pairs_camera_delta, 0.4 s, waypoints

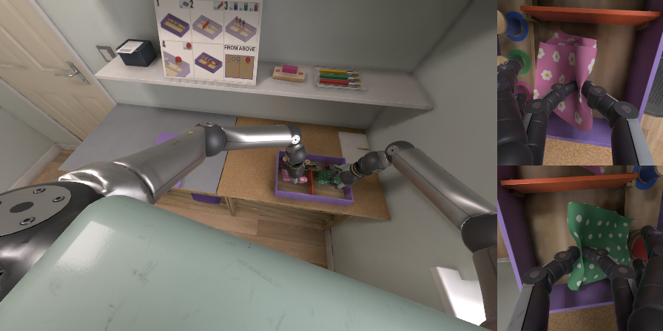R 406 79 805, -20 39 90, 15 -89 42, 0, tips 0 -9 147, 23 78 145, 0 8 148, -23 77 145. L 230 58 820, 23 44 87, -15 90 -42, 0, tips 0 8 146, 23 -77 145, 0 -9 148, -23 -78 145. Base. Head 19 57. Camera 798, 0 -54 -84

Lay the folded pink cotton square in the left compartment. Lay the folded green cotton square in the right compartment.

R: position x=-1 y=+23 z=+14 rotation rx=-6.5 ry=-0.9 rz=+0.6 thumb thumb_x=+0 thumb_y=+16 thumb_z=-7 index index_x=+0 index_y=+0 index_z=+0 middle middle_x=+0 middle_y=-22 middle_z=-11 ring ring_x=+0 ring_y=+0 ring_z=+0 | L: position x=-2 y=+25 z=+14 rotation rx=-7.1 ry=-0.9 rz=+0.5 thumb thumb_x=+0 thumb_y=-14 thumb_z=-7 index index_x=+0 index_y=+0 index_z=+0 middle middle_x=+0 middle_y=+22 middle_z=-11 ring ring_x=+0 ring_y=+0 ring_z=+0 | base forward=+0 left=+0 turn_left=+0.0
